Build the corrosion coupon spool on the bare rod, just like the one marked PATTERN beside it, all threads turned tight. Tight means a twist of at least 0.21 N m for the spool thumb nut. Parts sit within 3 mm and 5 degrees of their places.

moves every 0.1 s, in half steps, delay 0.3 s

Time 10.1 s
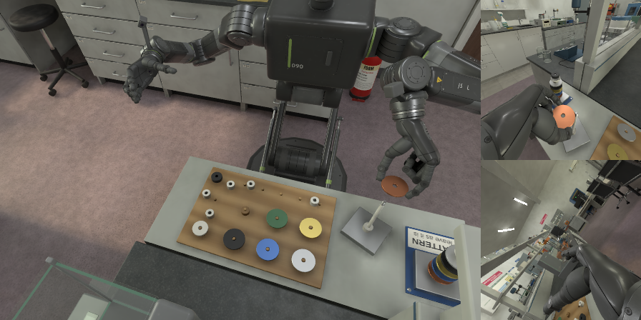C551 R436612414564485425424497436096t515488623i521606624m504606625r487607622l472604602e451663526 L575630340460583460431502572032t515485624i515421625m506455565r490458557l478459552e649615380

L500498500
hold
hold
hold
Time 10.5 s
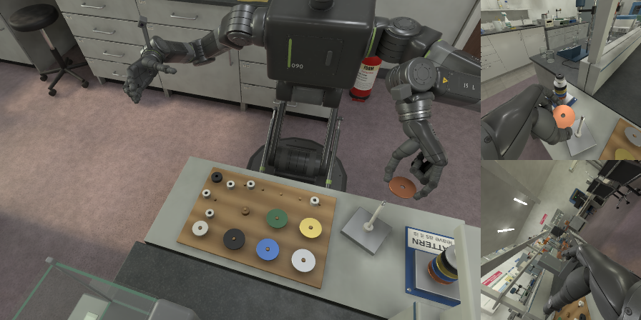C551 R436612414564485425424498436096t515488623i521606624m504606625r487607622l472604602e451663526 L577631340462583460430502571032t515485624i515421625m506455565r490458557l478459552e652615382

hold
L500500500
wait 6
L491500493
L480500487499500503500
L465502477
L459504473
L462504476
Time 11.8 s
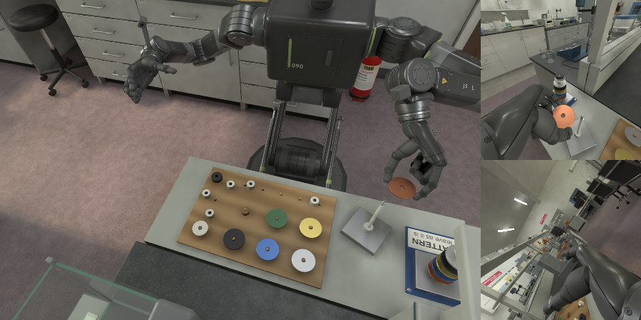C551 R436612414564485425424497436096t515488623i521606624m504606625r487607622l472604602e451663526 L577631339462583460429502571032t515485624i515421625m506455565r490458557l478459552e652615382

L474500483
L488498492
hold
hold
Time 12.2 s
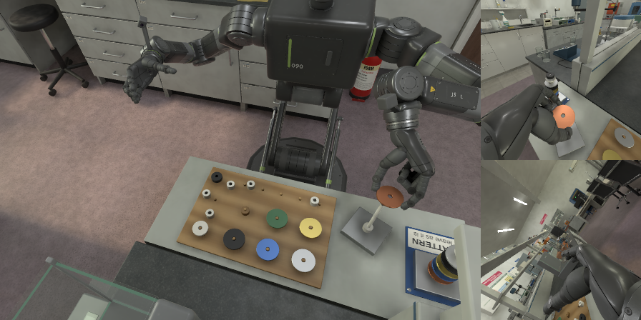C551 R435612414564485425424498436096t515488623i521606624m504606625r487607622l472604602e451663526 L569632334461583459429502571032t515485624i515421625m506455565r490458557l478459552e644616377

hold
hold
L502500499
L502502499
L503504501
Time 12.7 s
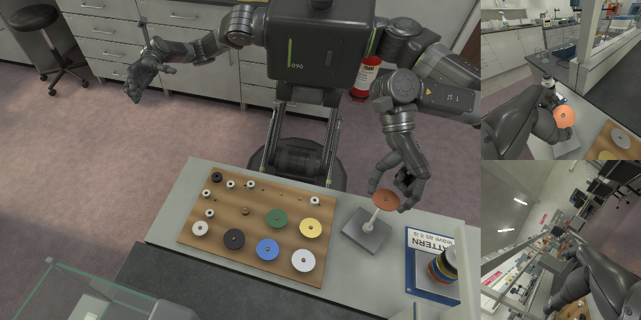C551 R436612414564485425424498436096t515488623i521606624m504606625r487607622l472604602e451663526 L567632333461583459429502571032t515485624i515421625m506455565r490458557l478459552e643616376

L503504501
hold
L500500500
L500500500
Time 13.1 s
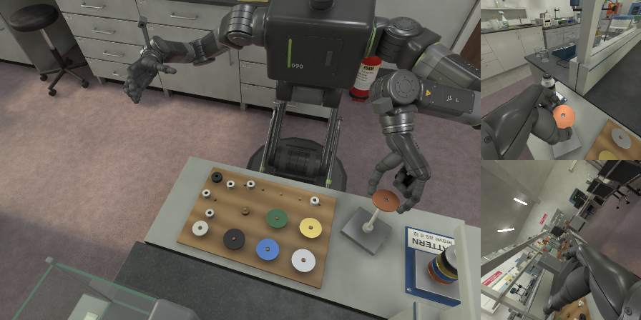C551 R436612414564485425424498436096t515488623i521606624m504606625r487607622l472604602e451663526 L567633333461583459429502571032t515485624i515421625m506455565r490458557l478459552e643617376

L501502502
hold
L503500501
L502500499
hold
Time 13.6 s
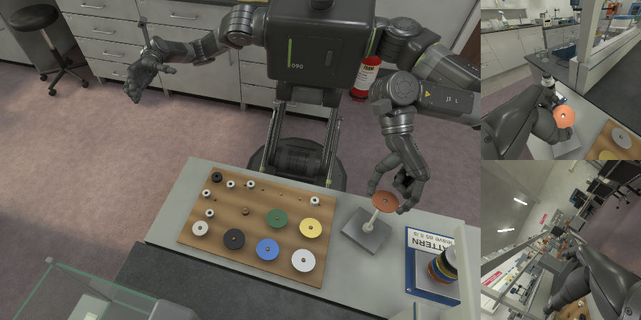C551 R436612414564485425424498436096t515488623i521606624m504606625r487607622l472604602e451663526 L567634333461583459429502571032t515485624i515421625m506455565r490458557l478459552e643617376

L500502500
L502504499
L503504501
L503502501
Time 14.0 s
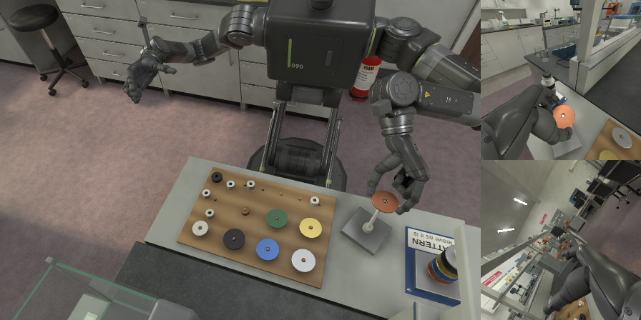C551 R436612414564485425424498436096t515488623i521606624m504606625r487607622l472604602e451663526 L567634333461583459429502571032t515485624i515421625m506455565r490458557l478459552e643617376

hold
hold
hold
L500514500
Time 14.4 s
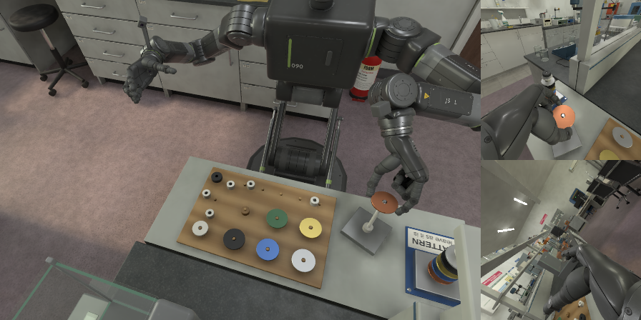C551 R436612414564485425424498436096t515488623i521606624m504606625r487607622l472604602e451663526 L567635333461583459430502571032t514485624i515422625m506455565r490458557l478459552e643618376

L500534500e506510504
L502562499e509520507
L503580501
L503590501
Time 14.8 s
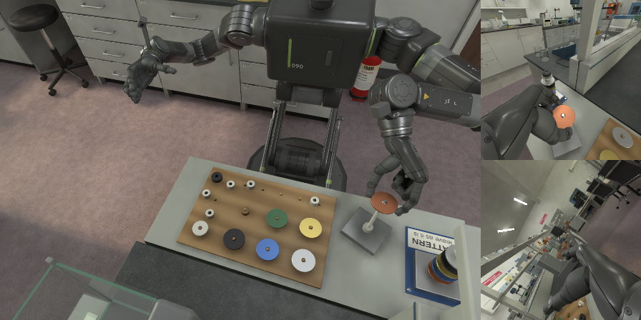C551 R436612414564485425424498436096t515488623i521606624m504606625r487607622l472604602e451663526 L567636333461583459430502571032t514485624i515421625m506455565r490458557l478459552e643618376

L502586499
L502570499
L501550502t501494500i500505500
L500526500t500498500i500502500e501504502
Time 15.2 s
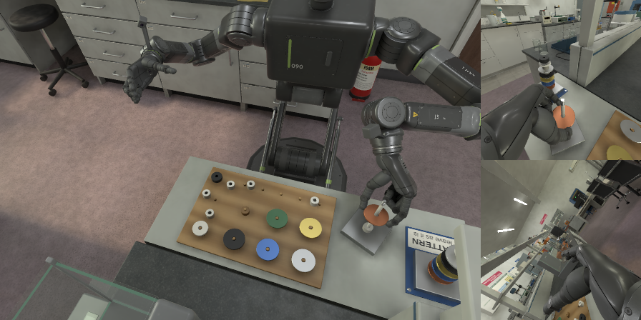C551 R436612414564485425424498436096t515488623i521606624m504606625r487607622l472604602e451663526 L567652333461583459429502571032t514485624i515422625m506455565r490458557l478459552e645625378

L500512500t500501500i500499500e500498500
L502500499i500499500
Lt500502500i500498500
Lt500502500i500498500
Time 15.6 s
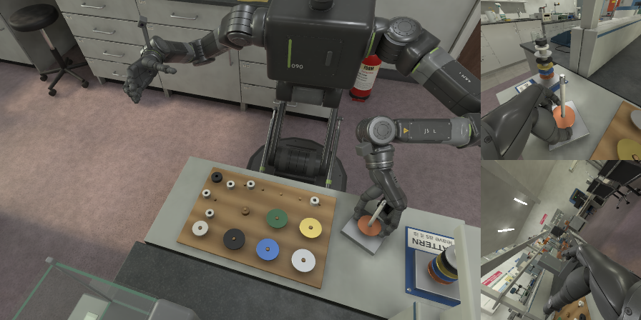C551 R436612414564485425424498436096t515488623i521606624m504606625r487607622l472604602e451663526 L567663333461583459430502571033t514486625i515421625m506455565r490458557l478459552e646630380

Lt500505500i500495500m500500501r500500501l500500501
Lt500503500m500501505r500500503
Lt501502500m500501507r500501503l501502505
L500490500t501493500i501507500m500501508r500502508l501502507
L500474500t501488500i501512500m500500505
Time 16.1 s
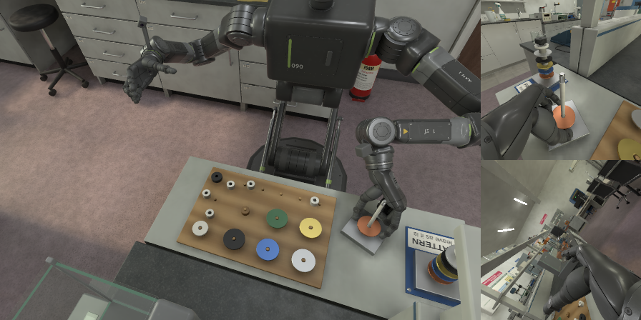C551 R436612414564485425424498436096t515488623i521606624m504606625r487607622l472604602e451663526 L567664333461583459429502571038t514489625i515418625m506455565r490458557l478459552e646629380

L500448500t500489500i500512500
L502420499t500499500i500502500
L503400501t500495499i500506499m500500498r500499498l500499498e493454488
L501390502t500500499i500503500m500500501r500499500l501500500e490446487
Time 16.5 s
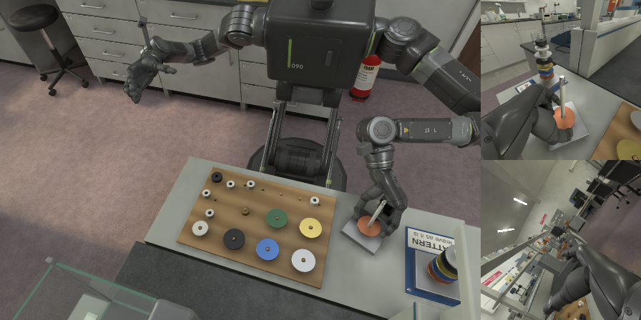C551 R436612414564485425424498436096t515488623i521606624m504606625r487607622l472604602e451663526 L567661333461583459429502571031t515485625i515422626m506457574r490460565l479461559e646629379

L494390507502502499500i500501500m500500501l500500501
L486394512502504499500t500497500i500503500m500499500r500500501l501500500e479440485
L469426530500508500500t500499501i500501500m500499500l500500501e475430486
L446468552499514498500t500499500i500503499l501500500e472432485
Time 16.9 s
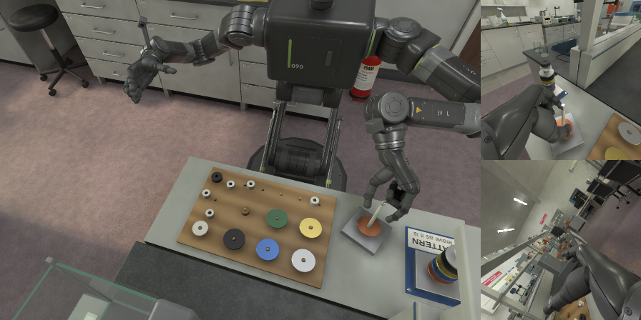C551 R436612414564485425424498436096t515488623i521606624m504606625r487607622l472604602e451663526 L567643333461583459429502571021t515479624i515429625m506457573r490460565l479461559e644620377

L437520562501518497500t500499500i500499500m500500501l500500501e464458485
L441558556501520497500e464496485
L451584545504520499500e471530486
R502498499 L459594538504520499500e476546488
